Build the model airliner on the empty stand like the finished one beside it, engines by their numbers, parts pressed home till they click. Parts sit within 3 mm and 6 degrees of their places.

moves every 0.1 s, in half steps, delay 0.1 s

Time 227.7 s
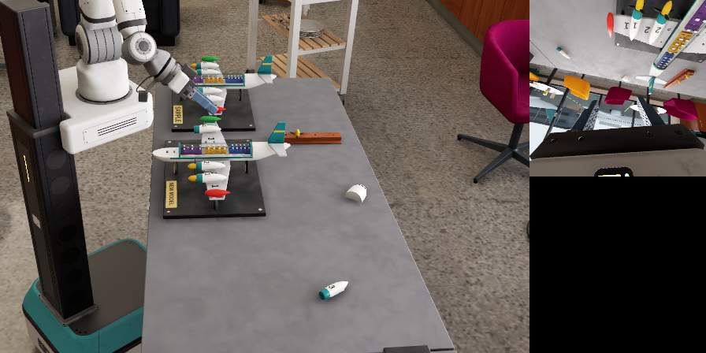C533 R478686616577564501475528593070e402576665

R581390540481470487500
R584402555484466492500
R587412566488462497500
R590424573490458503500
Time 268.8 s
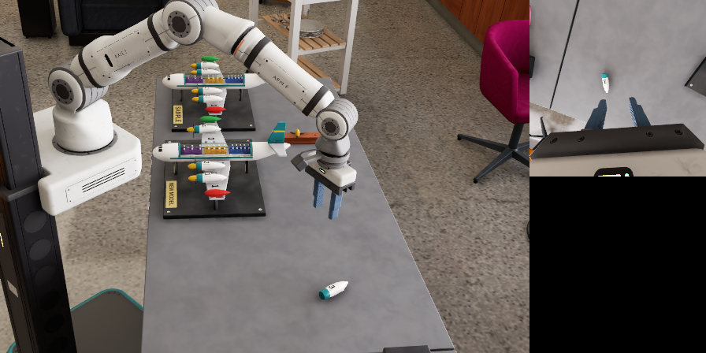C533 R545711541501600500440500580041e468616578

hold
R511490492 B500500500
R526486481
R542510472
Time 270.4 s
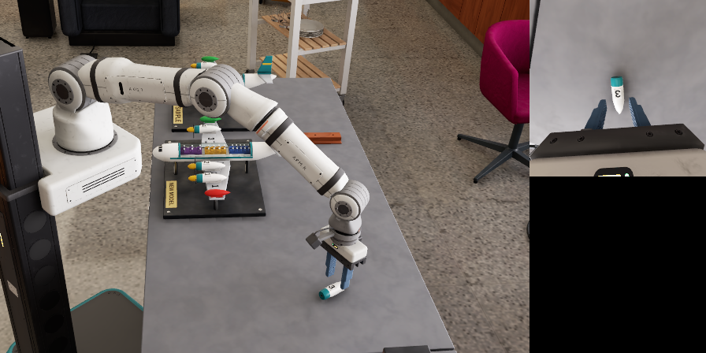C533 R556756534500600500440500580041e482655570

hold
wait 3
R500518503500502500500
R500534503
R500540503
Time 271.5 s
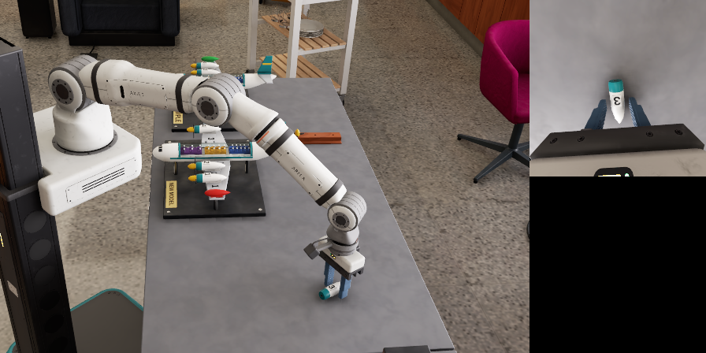C533 R556764534501600500440501580040e483659570

hold
hold
hold
hold
R498478501
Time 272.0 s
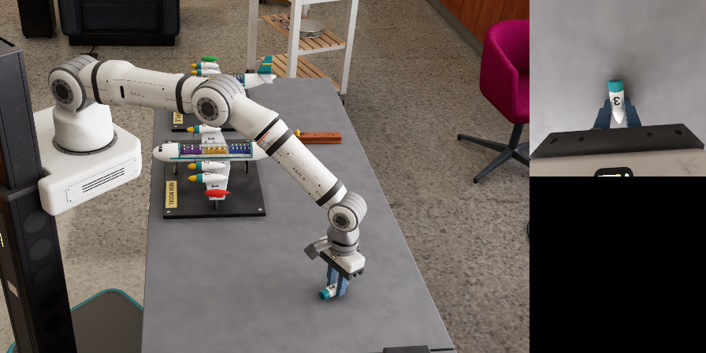C533 R556764534501600500440501580022e483660570

R496454505
R490424517500504500500
R477410534500506500500
R465404557500510500500
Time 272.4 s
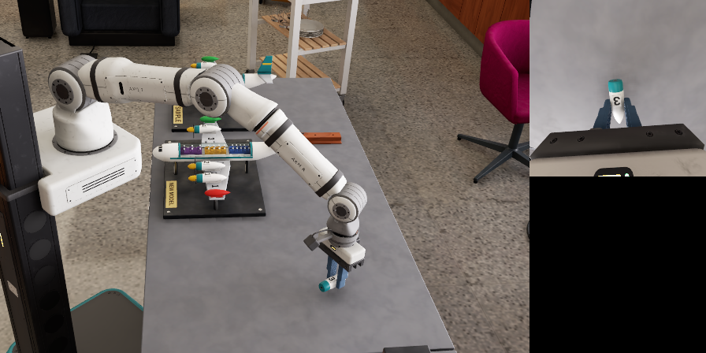C533 R555756535501600500441501581022e482652571

R450410578500514500500
R443424595501518502500
R436438603501518502500
R432452608501520502500
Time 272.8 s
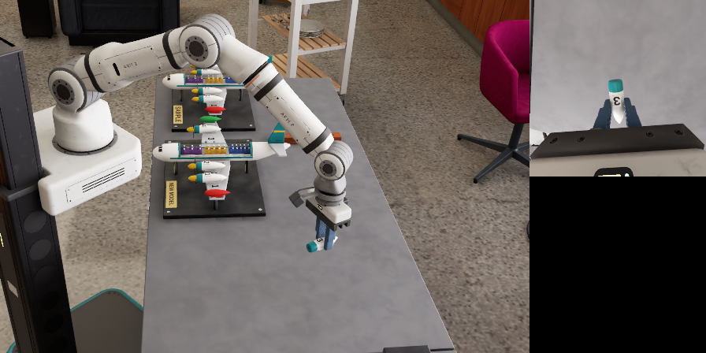C533 R546738550502600499449501586022e475626580

R430462612501522502500
R428470613501524502500
R430474615501524502500
R428480616501522502500
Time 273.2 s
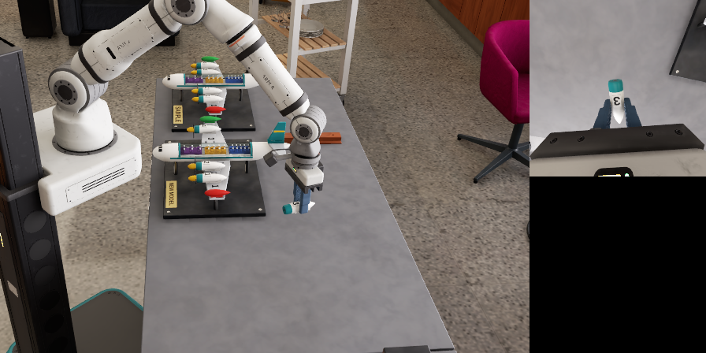C533 R532729572501600500462501593022e466608592

R428484616501522502500
R428488616500520500500
R428488616500520500500
R428492616503518500500
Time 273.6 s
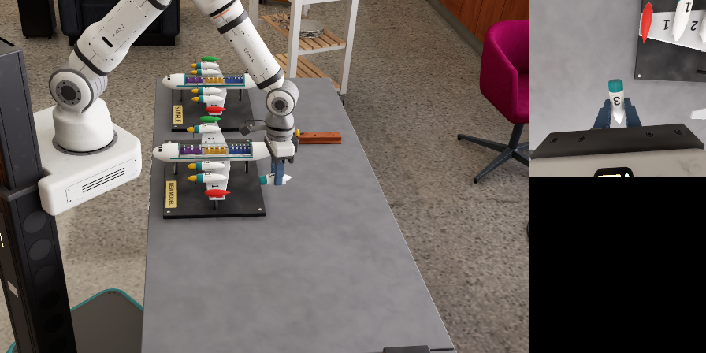C533 R518726595501600499477501597022e457597605

R428494616503516500500
R428496616501514502500
R428498616501512502500
R429500617501508502500
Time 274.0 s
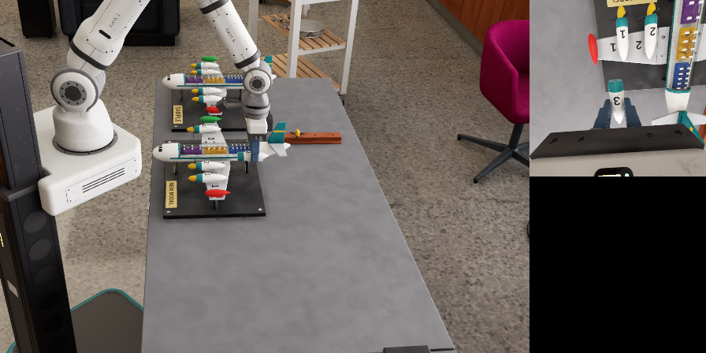C533 R503724619501600500489500599022e448590616

R428502616
R429504617
R428510616
R431522613502498499500
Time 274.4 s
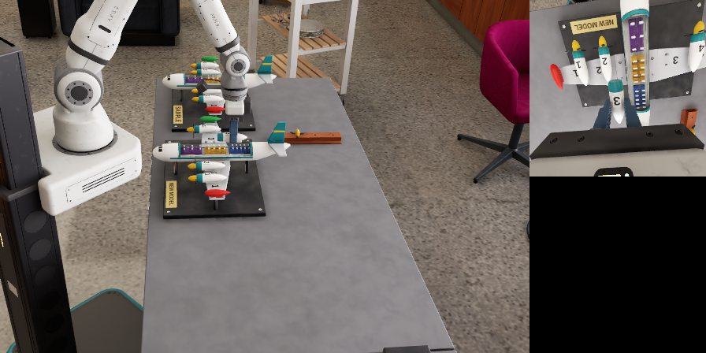C533 R488725642501600500492500600022e441587628

R433534609503494500500
R444550594501494502500
R460562571501494502500
R478562541
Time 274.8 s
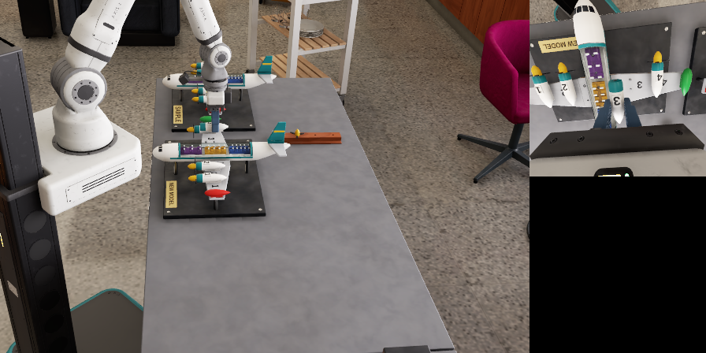C533 R474731664501600500490500599022e438589642

R491550519
R497528507
hold
R500500500
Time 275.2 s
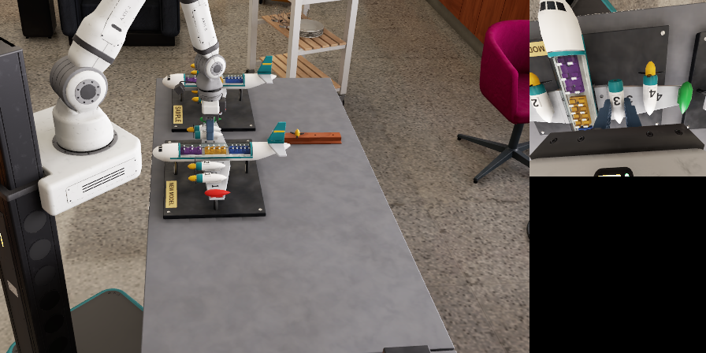C533 R471741669501600501488499599022e444595650

hold
hold
hold
hold
R500504500
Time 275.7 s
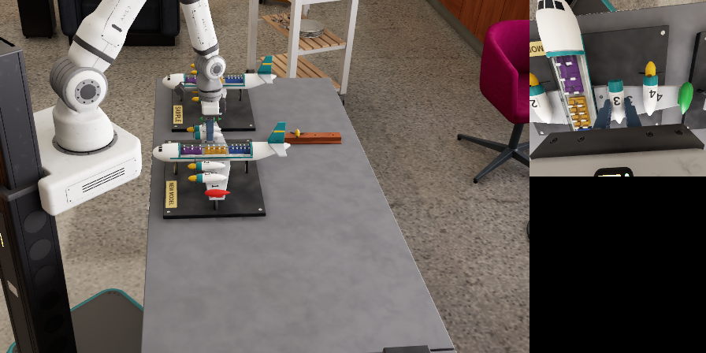C533 R471741669501600501488499599022e444596650

R501508502
R500510503
R498508501
R499506498
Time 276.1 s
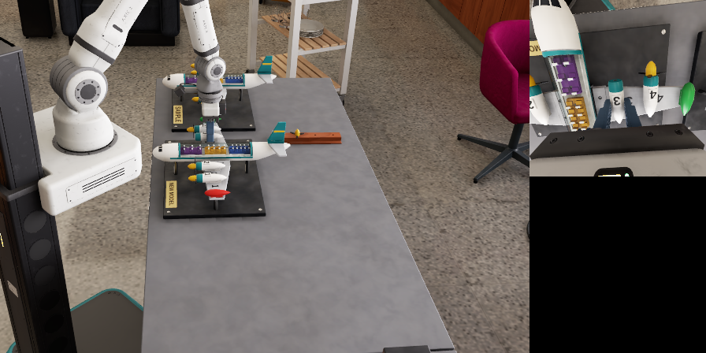C533 R471743670501600501488499599022e445596651

R500504500
R500504500
R500506500
R502510499
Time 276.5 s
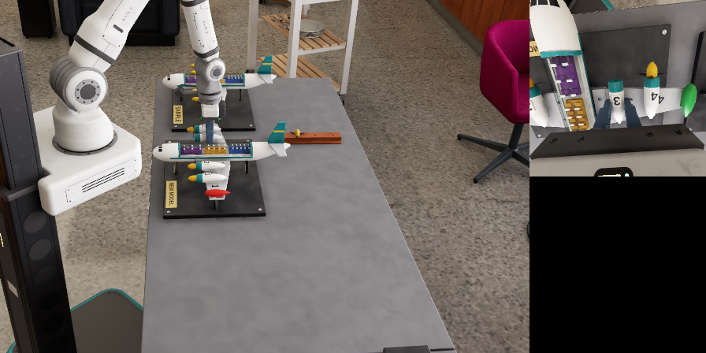C533 R471744670501600501488499599022e446597651

R502508499
hold
R502506499
hold
hold
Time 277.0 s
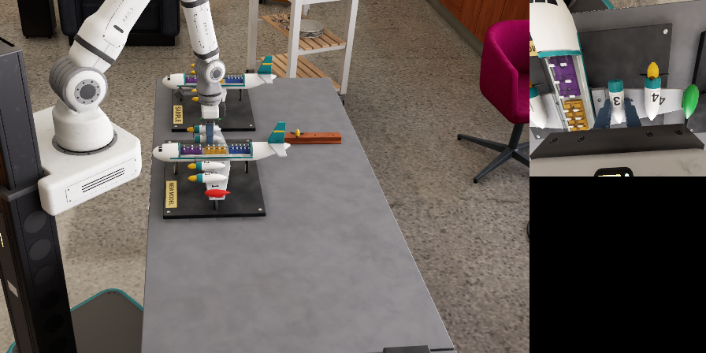C533 R471745670501600501488499599022e446598652

R502514499
R502522499
R502526499
R502530499
R502532499
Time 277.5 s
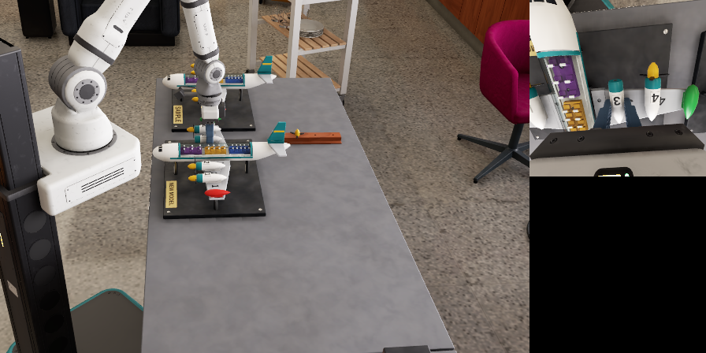C533 R471745670501600501488499599022e447598652

R502530499
R502522499
R502512499
R502510499
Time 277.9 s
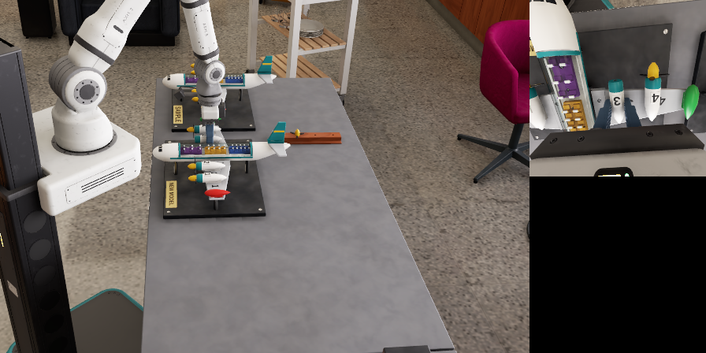C533 R471745670501600501488499599022e447598652

hold
hold
R502504499
R502498499
R502496499
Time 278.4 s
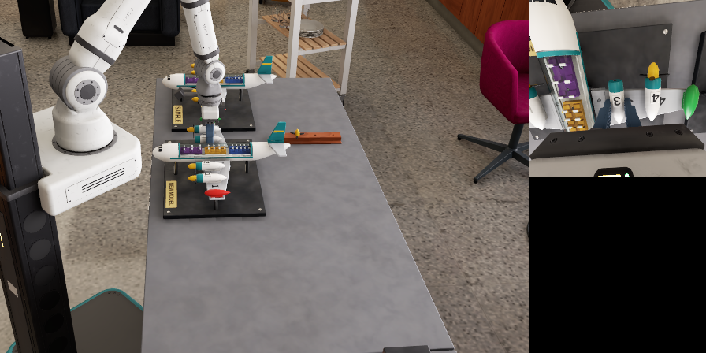C533 R471745670501600501488499599022e447598652

hold
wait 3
R502496499499500498512
hold
hold
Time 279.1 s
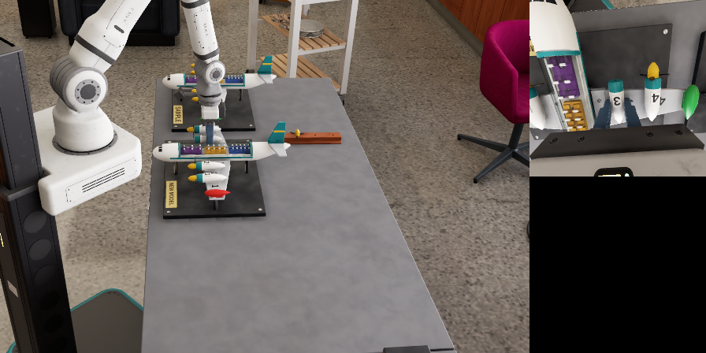C533 R471745670501600501488499599022e447598652

hold
hold
hold
hold
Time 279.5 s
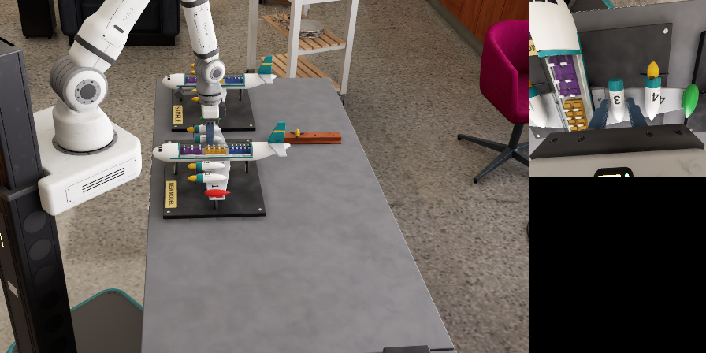C533 R471745670501600501488499599034e446598651

hold
R501478502
R510458503500504500500
R545450512504524502500
R583460519506546508500
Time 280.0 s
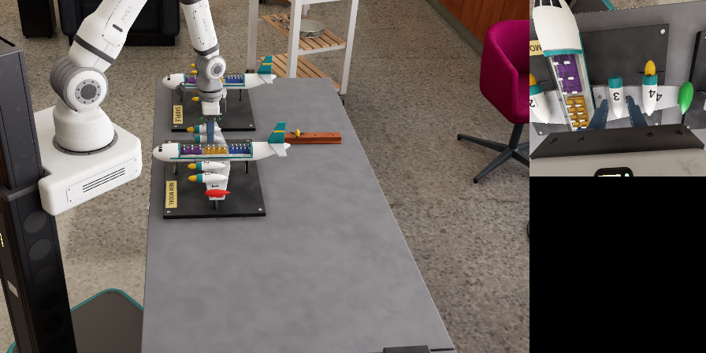C533 R472740670501600501489499599034e443595650

R604476531507562520500
R601486541509568530500
R588490555512566538500
R580494563516562543500
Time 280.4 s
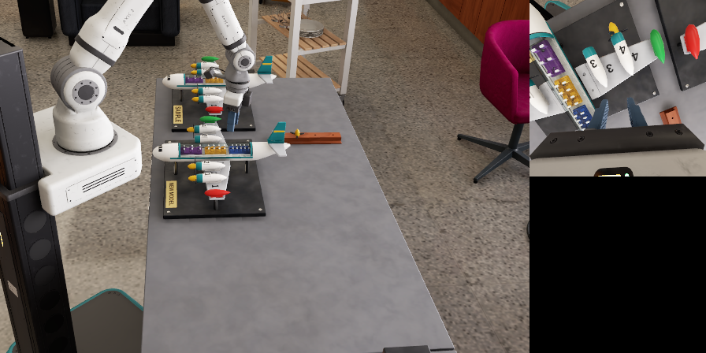C533 R490734676490599507528496596034e451599646

R577498573520554545500
R580498580524550544500
R587502587527544545500
R597510590530538542500
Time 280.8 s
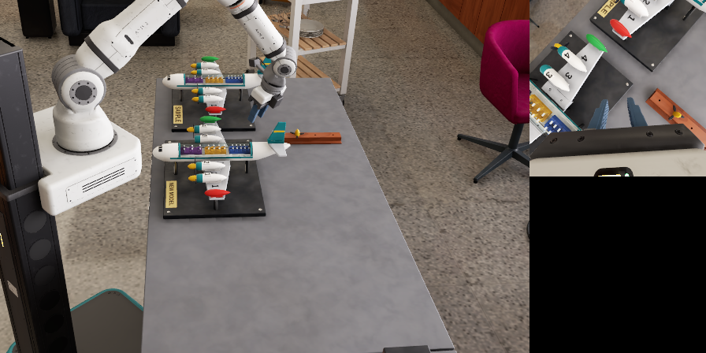C533 R506733690467590528564500577034e466614647

R605524587533528535500
R609538579534522527500
R598556560530514518500
R580568543525510507500
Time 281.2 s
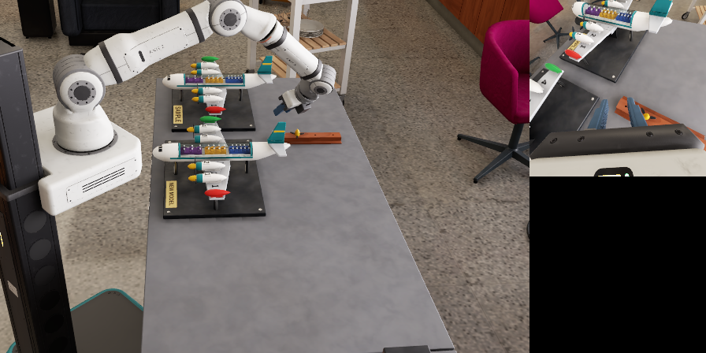C533 R527737707454571554578504562034e483643648

R549568524516506501500
R522556514
R506534505
hold
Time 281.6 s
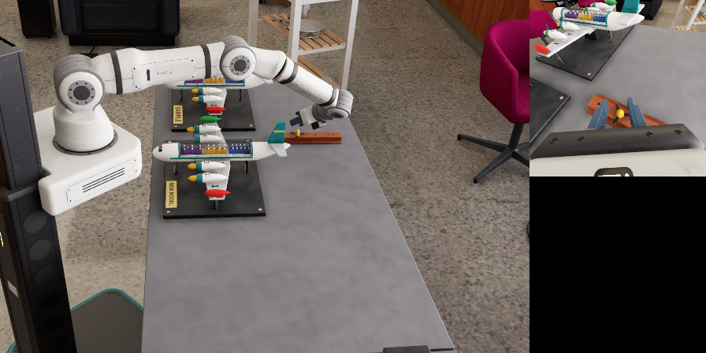C533 R538750713454562563581500559034e488670648

hold
hold
hold
hold
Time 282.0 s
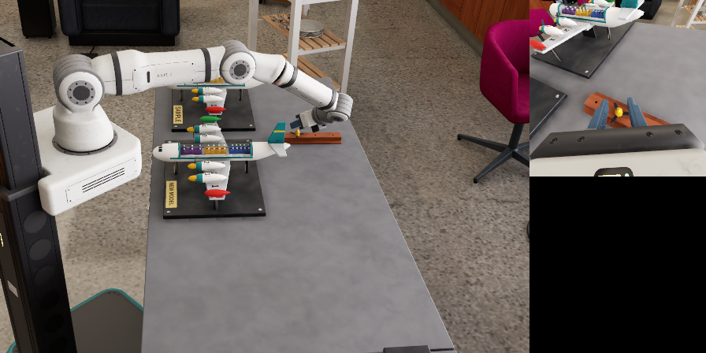C533 R539751714454562563581500559034e488671648

hold
R498514501
R498528501
R497534500
R499528498502500499466
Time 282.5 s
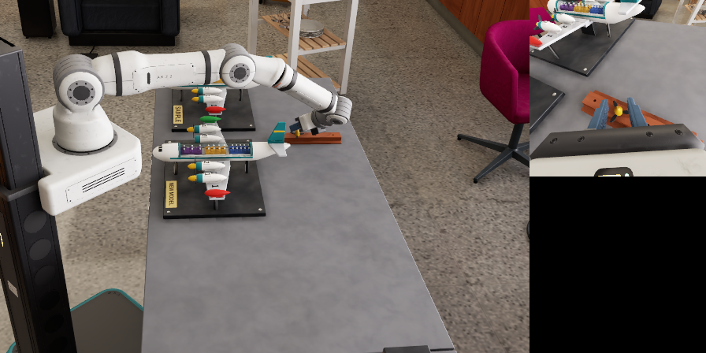C533 R538755714454562563581500559034e488674648

R500516500
R500506500500500500500
hold
hold
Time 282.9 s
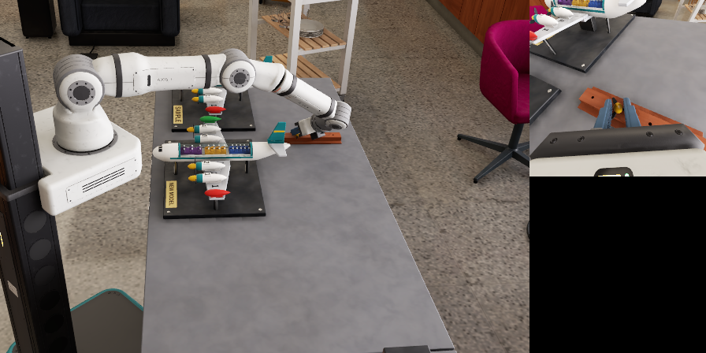C533 R538758714454562564581499559016e488677648

hold
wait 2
R499478498
R495454496498500501500
R473430487489498505500
